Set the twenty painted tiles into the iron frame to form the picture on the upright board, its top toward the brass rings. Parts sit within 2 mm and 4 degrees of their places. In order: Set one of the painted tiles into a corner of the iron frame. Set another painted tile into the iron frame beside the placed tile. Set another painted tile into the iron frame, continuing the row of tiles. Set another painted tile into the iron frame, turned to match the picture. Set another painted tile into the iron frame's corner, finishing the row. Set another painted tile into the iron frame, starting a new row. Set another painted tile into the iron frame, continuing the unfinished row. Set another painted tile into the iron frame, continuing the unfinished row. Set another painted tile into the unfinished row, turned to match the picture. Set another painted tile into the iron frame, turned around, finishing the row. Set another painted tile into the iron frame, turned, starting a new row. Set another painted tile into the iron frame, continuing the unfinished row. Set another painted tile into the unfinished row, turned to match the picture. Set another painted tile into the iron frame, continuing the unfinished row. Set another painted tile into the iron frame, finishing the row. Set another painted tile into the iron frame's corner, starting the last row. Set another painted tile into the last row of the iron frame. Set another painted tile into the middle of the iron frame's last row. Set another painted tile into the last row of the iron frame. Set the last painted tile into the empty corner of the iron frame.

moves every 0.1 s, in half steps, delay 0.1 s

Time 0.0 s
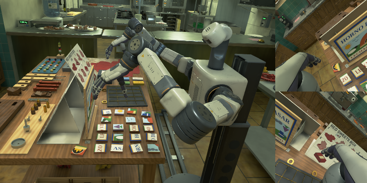C525 R474597572500600500400500493096t515488623i521606624m504606625r487607622l472604602e543596625 L482596439500600500600500508096t515512623i521394624m504394625r487393622l472396602e548585379

hold
B500497501
B500488504
B500476508
B500463513
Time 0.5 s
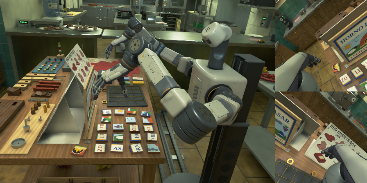C525 R473597572500600500400500492096t515488623i521606624m504606625r487607622l472604602e543596627 L482597440500600501600500508096t515512623i521394624m504394625r487393622l472396602e549585380

B500452516
B499444519
B498438521
B498434522
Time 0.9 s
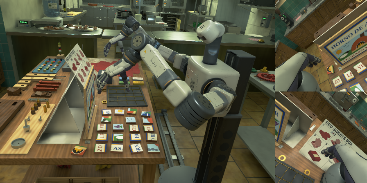C525 R468597587500600500401500487096t515488623i521606624m504606625r487607622l472604602e536596642 L484596455500600500599500513096t515512623i521394624m504394625r487393622l472396602e553585396

B497432523
B495433523
B494437522
B494443519
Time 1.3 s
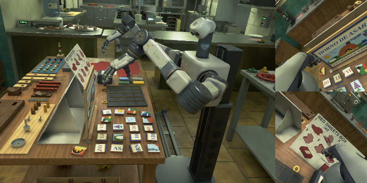C525 R462597606500600500402500481096t515488623i521606624m504606625r487607622l472604602e526596665 L486596475500600500598500520096t515512623i521394624m504394625r487393622l472396602e559585420

B494450517
B494459514
B496471510
B498483506
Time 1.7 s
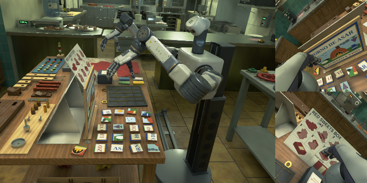C525 R458597619500600500403500476096t515488623i521606624m504606625r487607622l472604602e518596682 L488596490500600500597500524096t515512623i521394624m504394625r487393622l472396602e563585439

hold
hold
hold
hold
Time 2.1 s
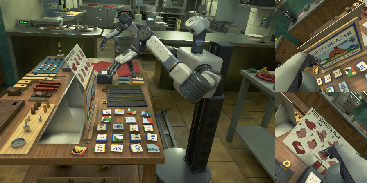C525 R457597620500600500403500475096t515488623i521606624m504606625r487607622l472604602e516596685 L488596491500600500597500525096t515512623i521394624m504394625r487393622l472396602e564585443

hold
hold
hold
hold
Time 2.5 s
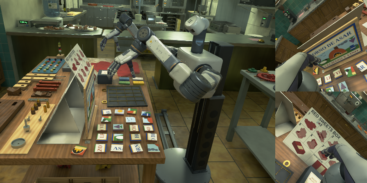C525 R457597620500600500403500475096t515488623i521606624m504606625r487607622l472604602e516596685 L488596491500600500597500525096t515512623i521394624m504394625r487393622l472396602e564585443

E505498
E525489
E551477
E568468
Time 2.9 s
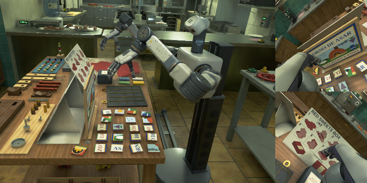C525 R457597620500600500403500475096t515488623i521606624m504606625r487607622l472604602e516596685 L488596491500600500597500525096t515512623i521394624m504394625r487393622l472396602e564585443

E564471
hold
hold
hold
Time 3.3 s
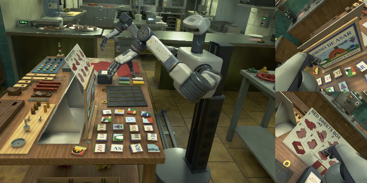C525 R457597620500600500403500475096t515488623i521606624m504606625r487607622l472604602e516596685 L488596491500600500597500525096t515512623i521394624m504394625r487393622l472396602e564585443

hold
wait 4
Li499500500m500513500r500505501
Li497500500m500539491r500528499l501515506
Li495500500m501557468r501560478l505546502
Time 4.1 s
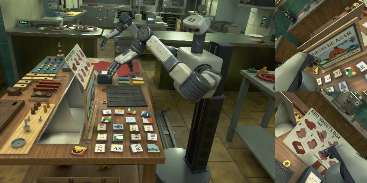C525 R457597620500600500403500475096t515488623i521606624m504606625r487607622l472604602e516596685 L488596491500600500597500525096t515512623i521394624m504396625r488394622l472396602e564585443

Li495500500m502547453r502559452l507563478
Lm502524459r503535447l506548454
Lr502509466l503520458
Ll500500479
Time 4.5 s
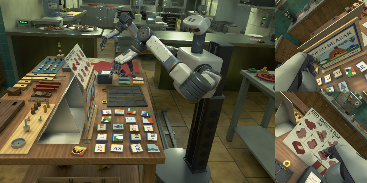C525 R457597620500600500403500475096t515488623i521606624m504606625r487607622l472604602e516596685 L488596491500600500597500525072t515512623i515395624m506456581r490460579l478460584e564585443

Lr500500497l500498494
Ll500499497
Ll501500498
hold
Lt500498501i500504501l501501499
L503524497t500488502i500517502
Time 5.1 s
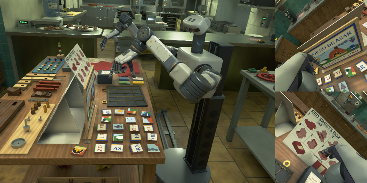C525 R457597620500600500403500475096t515488623i521606624m504606625r487607622l472604602e516596685 L488596491500600500597500525071t515512623i515395624m506457574r490460566l479460560e564585443

L507558490500502500500t500488501i500517501
L515582478500504500500t500487501i500513501
L523586465500504500500i500504500
L532584458500506500500i500503500
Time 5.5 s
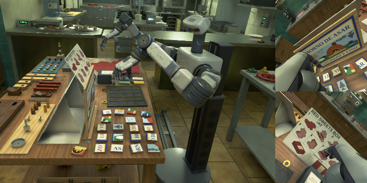C525 R457597620500600500403500475096t515488623i521606624m504606625r487607622l472604602e516596685 L490606489500600500597500524051t515501626i515412625m506457574r490460566l479461560e568590440

L535584454500506500500t500498498
L536584451500506500500t500503500i500501500
L536584451500506500500t500490500i501513499m500500498r500499498l500499499e582532477
L536584451500506500500t500497500i500501500m500499500r500499500l500499500e585524482
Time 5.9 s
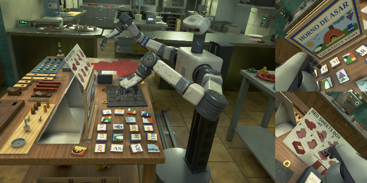C525 R457597620500600500403500475096t515488623i521606624m504606625r487607622l472604602e516596685 L497624480500600500598500520045t515496625i515415625m506457574r490460566l479461560e583600434

L536584451500506500500t500499499
L536586451502506501500t499500499m500500501r500500501l500500501
L536584451502506501500t500499500
L530584459500506500500t500498500
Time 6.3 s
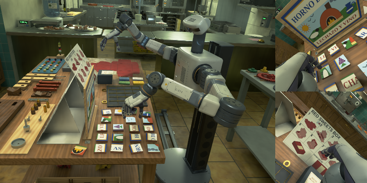C525 R457597620500600500403500475096t515488623i521606624m504606625r487607622l472604602e516595685 L504641469500600500599500515042t515493624i515416625m506456574r490459566l478460560e600604431

L521582473
L510560486
L504528495
L501504498500500500500
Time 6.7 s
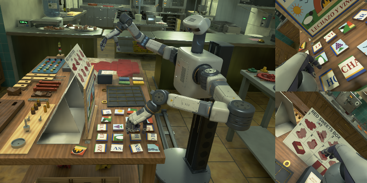C525 R458597620500600500403500475096t515488623i521606624m504606625r487607622l472604602e516595685 L509657463500600500599500512040t515491624i515416625m506457574r490460566l478460560e609606431

hold
L500500500
L498510499
L498522499
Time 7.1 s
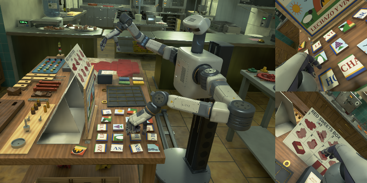C525 R458597620500600500403500475096t515488623i521606624m504606625r487607622l472604602e516595685 L509658463500600500599500512040t515491624i515416625m506457574r490460566l478461560e609606431

L500528500
L500524500
L500516500
L499506502
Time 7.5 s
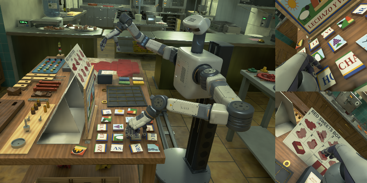C525 R457597620500600500403500475096t515488623i521606624m504606625r487607622l472604602e516595685 L509663463500600500599500512040t515491624i515416625m506457574r490460566l478460560e609607431

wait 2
Lt500498500i500502500
Lt500496500i500505500
Lt500496500
Lt500496500i500505500
